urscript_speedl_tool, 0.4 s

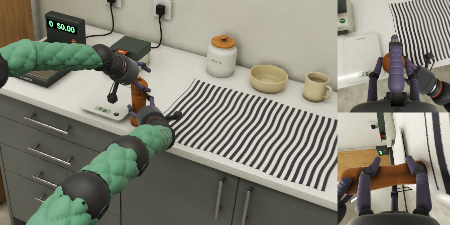R -49 942 1420, -30 17 94, 53 85 2, 65. L -45 844 1418, 48 64 60, 88 -38 -30, 64. Camera 1914, 3 56 83, 100 -5 0

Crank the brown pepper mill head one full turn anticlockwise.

speedl(in_tool([0.000, 0.000, 0.000, 0.00, 0.00, 0.00]), a=5) # right
rq_move(153) # right
speedl(in_tool([0.005, -0.012, -0.003, 0.55, 0.33, -0.56]), a=5) # left
rq_move(116) # left
